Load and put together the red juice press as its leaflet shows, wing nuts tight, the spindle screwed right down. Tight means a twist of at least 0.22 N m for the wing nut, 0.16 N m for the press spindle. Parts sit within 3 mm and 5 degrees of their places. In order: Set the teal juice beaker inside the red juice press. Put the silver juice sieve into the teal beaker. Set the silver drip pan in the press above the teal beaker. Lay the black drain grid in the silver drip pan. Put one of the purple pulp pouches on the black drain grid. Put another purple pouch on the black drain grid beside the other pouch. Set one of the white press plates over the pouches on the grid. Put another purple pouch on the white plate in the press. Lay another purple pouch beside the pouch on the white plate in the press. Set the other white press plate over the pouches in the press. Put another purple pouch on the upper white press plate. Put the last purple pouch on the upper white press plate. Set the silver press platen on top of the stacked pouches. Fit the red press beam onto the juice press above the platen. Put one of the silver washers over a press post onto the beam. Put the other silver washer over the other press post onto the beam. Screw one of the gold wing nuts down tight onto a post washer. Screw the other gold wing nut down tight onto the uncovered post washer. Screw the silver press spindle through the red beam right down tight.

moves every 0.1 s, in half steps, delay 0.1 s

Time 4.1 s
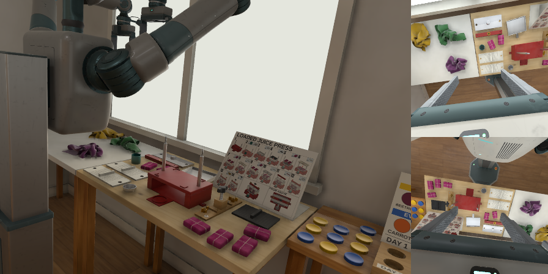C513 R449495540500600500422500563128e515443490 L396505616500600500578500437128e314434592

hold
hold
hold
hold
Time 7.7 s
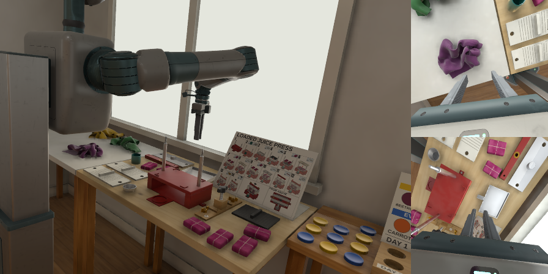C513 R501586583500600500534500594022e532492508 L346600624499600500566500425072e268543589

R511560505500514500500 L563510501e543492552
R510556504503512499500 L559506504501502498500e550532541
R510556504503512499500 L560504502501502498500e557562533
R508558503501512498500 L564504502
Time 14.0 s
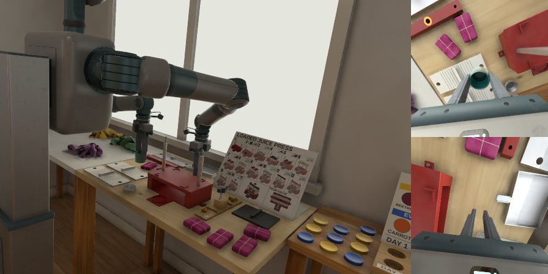C513 R505630586500600500554500584022e529520515 L435614576500600500559500419053e363559623

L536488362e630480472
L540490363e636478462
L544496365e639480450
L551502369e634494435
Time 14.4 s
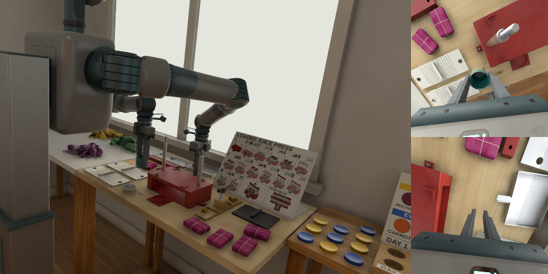C513 R505630586500600500554500584022e529520515 L442612553500600500559500419053e385555619

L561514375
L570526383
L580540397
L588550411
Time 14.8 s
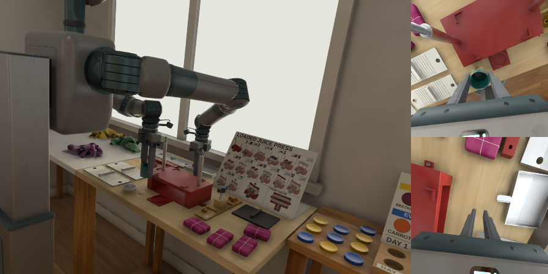C513 R505630586500600500554500584022e529520515 L452615533499600500558500419053e406556607

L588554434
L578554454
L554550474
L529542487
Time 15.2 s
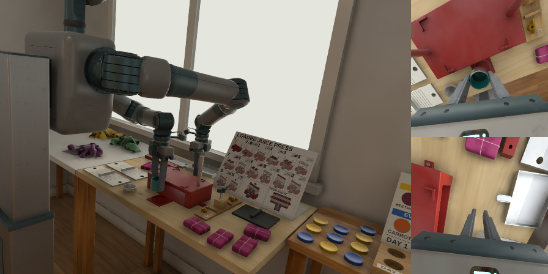C513 R505630585500600500554500584022e529520515 L466624522499600500559500419053e418561593

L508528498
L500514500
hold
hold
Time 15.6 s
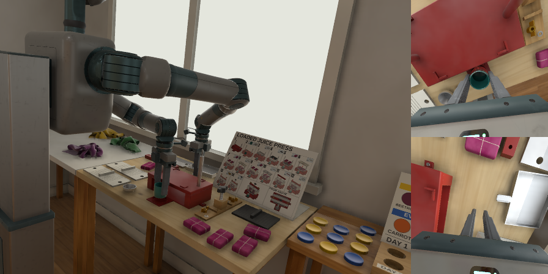C513 R505630586500600500554500584022e529520515 L468629521500600499558500419053e419564590

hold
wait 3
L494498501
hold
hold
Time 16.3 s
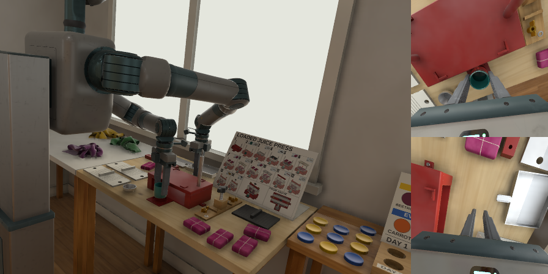C513 R505630585500600500554500584022e529520515 L468629522500600499558500419053e419564590

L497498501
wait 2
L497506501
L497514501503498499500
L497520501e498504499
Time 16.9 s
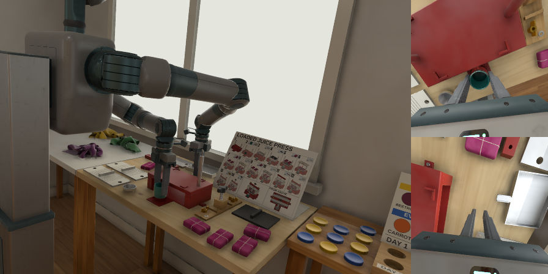C513 R505630585500600500554500584022e529520515 L468630522500600500558500419053e419564590

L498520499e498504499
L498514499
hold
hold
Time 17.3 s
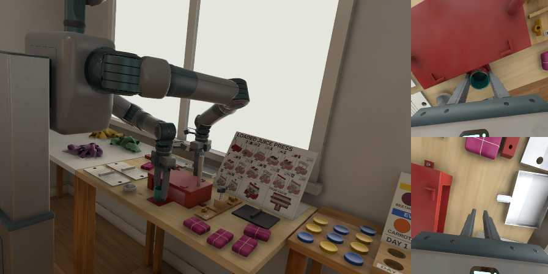C513 R505630585500600500554500584022e529520515 L468633522500600501559501419053e418565590

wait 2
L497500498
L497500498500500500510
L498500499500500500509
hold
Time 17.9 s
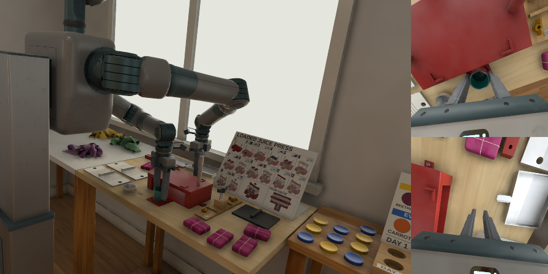C513 R505630585500600500554500584022e529520515 L468633522500600501559501419064e418565590

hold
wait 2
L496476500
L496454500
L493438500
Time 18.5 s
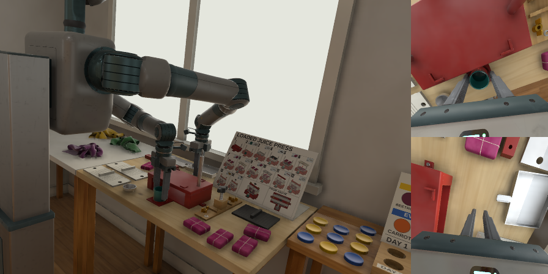C513 R505630585500600500554500584022e529520515 L468633522500600501559501419062e419565590

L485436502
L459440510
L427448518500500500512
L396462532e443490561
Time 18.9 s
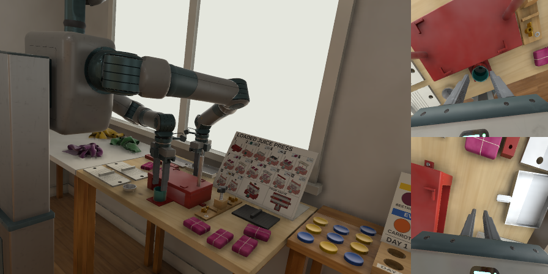C513 R505630585500600500554500584022e529520515 L466623522500600501559500419062e419561592

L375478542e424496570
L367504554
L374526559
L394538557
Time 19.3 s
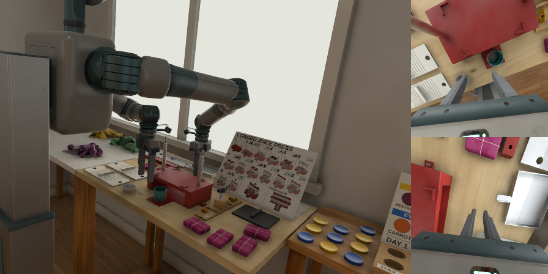C513 R505630586500600500554500584022e529520515 L448619529501600501559500419074e409560602

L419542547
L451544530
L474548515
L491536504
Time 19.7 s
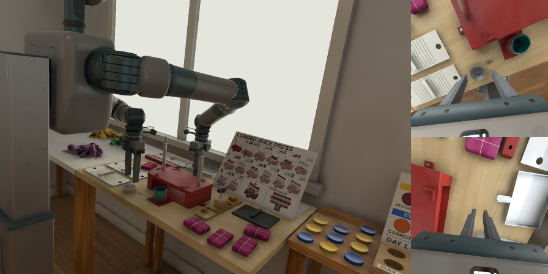C513 R505630586500600500554500584022e529520515 L434625537500600500559500419074e393564610

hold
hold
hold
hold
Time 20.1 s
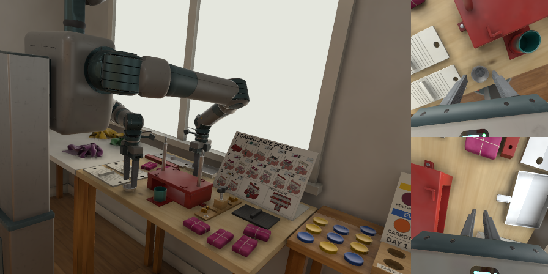C513 R505630586500600500554500584022e529520515 L433630538500600500559500419074e390566610

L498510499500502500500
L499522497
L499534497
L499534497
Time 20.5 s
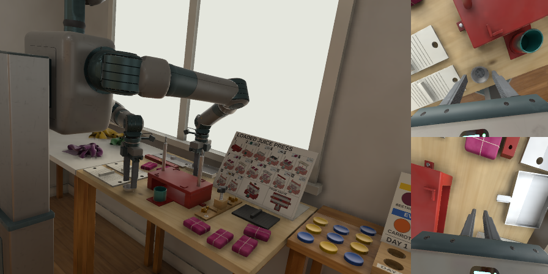C513 R505630586500600500554500584022e529520515 L433632538500600500559500419074e390567610

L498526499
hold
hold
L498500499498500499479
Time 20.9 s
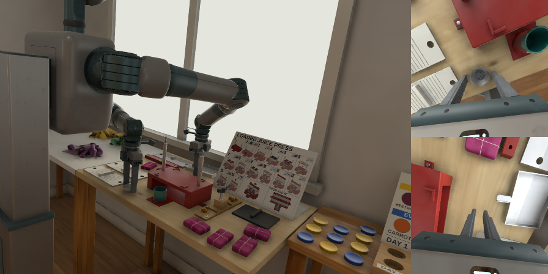C513 R505630586500600500554500584022e529520515 L433637538500600500558500419074e388569609

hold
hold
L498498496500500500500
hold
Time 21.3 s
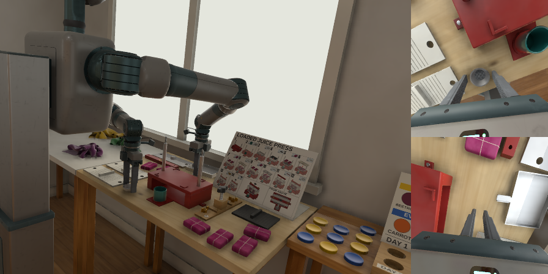C513 R505630586500600500554500584022e529520515 L433637538500600500558500419066e388569609

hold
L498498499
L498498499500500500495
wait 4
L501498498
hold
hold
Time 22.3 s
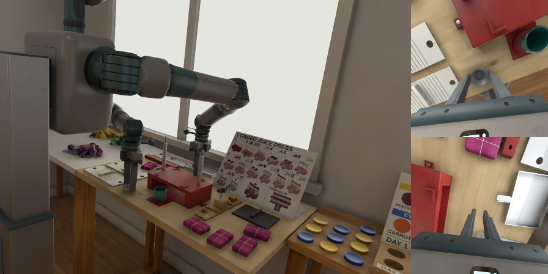C513 R505630586500600500554500584022e529520515 L433636538500600500558500419058e388569609

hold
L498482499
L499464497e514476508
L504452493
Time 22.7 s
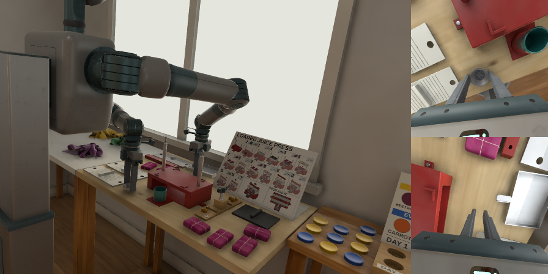C513 R505630586500600500554500584022e529520515 L433635538500600500559500419058e388569609

L513450487
L537448474
L562444461
L588442453
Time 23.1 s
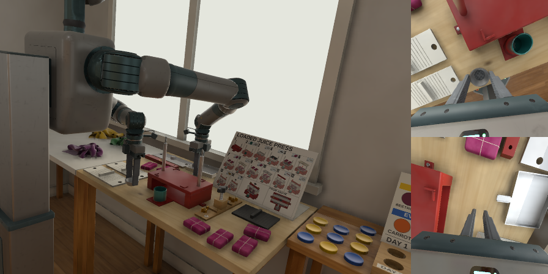C513 R505630586500600500554500584022e529520515 L437627535500600500559500419058e394565609

L603444451
L613454450
L615468451
L606484458e578476447
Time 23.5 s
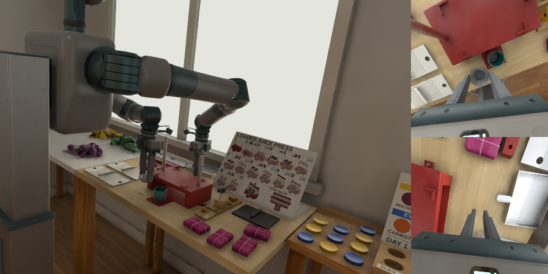C513 R505630585500600500554500584022e529520515 L454619527499600500559500419058e410561601

L589498466
L559514478
L531524488
L509522496
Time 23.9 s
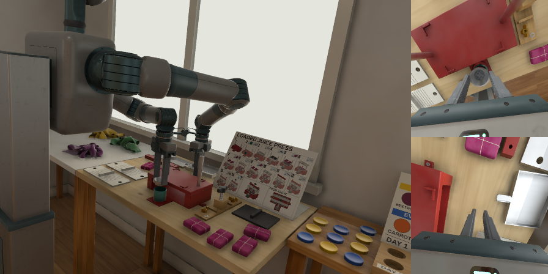C513 R505630585500600500554500584022e529520515 L468619522499600500559500419058e421558592

hold
hold
hold
hold
L496510500
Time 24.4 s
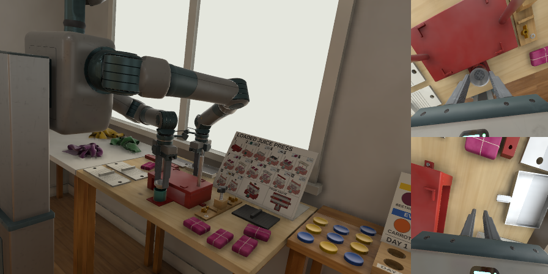C513 R505630586500600500554500584022e529520515 L468621522500600500558500419058e421559591

L496520500
L494526501
L496526500500500500510
L496518500500500500509
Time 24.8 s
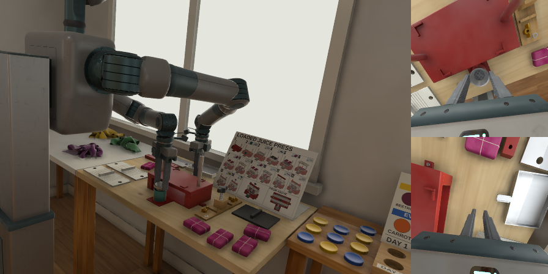C513 R505630585500600500554500584022e529520515 L468624522500600500558500419058e420561591

hold
hold
hold
hold
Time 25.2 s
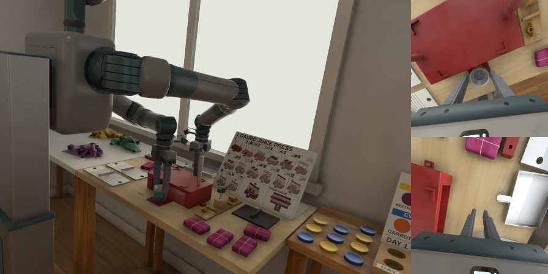C513 R505630585500600500554500584022e529520515 L468627522500600500558500419067e420562591

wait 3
R503488511 L498480499
R509476527 L497462501
R518466554 L491450511501506498500
R526464575 L482448524501512498500
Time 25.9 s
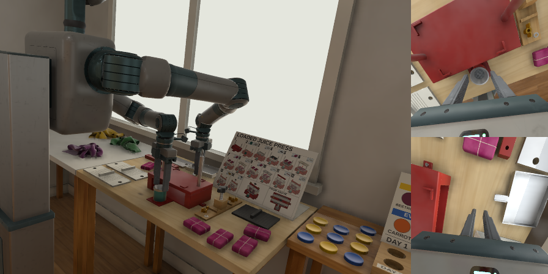C513 R507628588500600500554500584022e528520516 L468623522500600500558500419067e420561591

R527474592 L467442553500522500500
R524488597 L455434576500532500500
R515502582500498500500 L446434598500538500500
R509512557 L443440611500542500536
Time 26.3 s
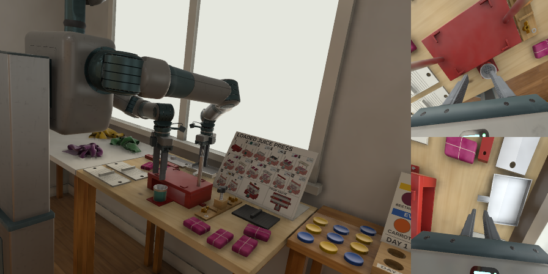C513 R511625603499600499554501584022e522522524 L463614531500600500547500412067e417555598

R504524531 L445456619499542502500
R502532513 L448470625501542503500e399444588
R501526503 L452488630502542501500e391450581
L456500632502542501500
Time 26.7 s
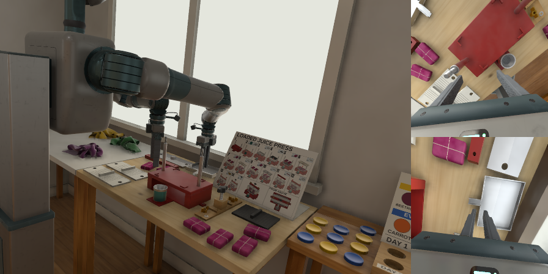C513 R513630609499600499553501585022e514528530 L454607554500600500522500402103e399543617

L457508634500542500500
L459508635500544500500
L459510635500542500500
L461512636502542501500
